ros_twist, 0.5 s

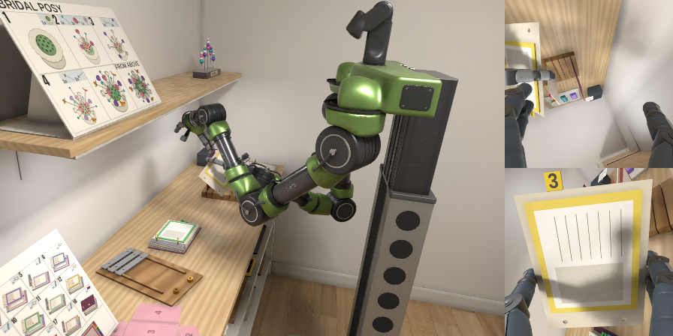R 524 -238 208, 63 -66 -41, -69 -23 -68, 126, tips 0 -73 146, 12 74 147, -12 74 147. L 627 -201 339, 23 -63 -75, 93 -10 36, 126, tips 0 78 143, 12 -77 144, -12 -78 145. Base. Camera 155 1094 760, 17 -92 -36, -98 -20 6

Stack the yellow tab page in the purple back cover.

right_twist: {linear: {x: 0.066, y: 0.092, z: -0.097}, angular: {x: 0.50, y: 0.47, z: 0.05}}
right_gripper: {position: 0.117}
right_thumb: {thumb_x: 0.000, thumb_y: 0.000, thumb_z: 0.000}
right_index: {index_x: 0.000, index_y: -0.001, index_z: -0.002}
right_middle: {middle_x: 0.000, middle_y: 0.000, middle_z: 0.000}
left_twist: {linear: {x: 0.164, y: 0.117, z: -0.052}, angular: {x: -0.18, y: 0.03, z: 0.68}}
left_gripper: {position: 0.126}
left_thumb: {thumb_x: 0.000, thumb_y: 0.000, thumb_z: 0.000}
left_index: {index_x: 0.000, index_y: 0.000, index_z: 0.000}
left_middle: {middle_x: 0.000, middle_y: 0.000, middle_z: 0.000}
cmd_vel: {linear: {x: 0.000, y: 0.000}, angular: {z: 0.000}}
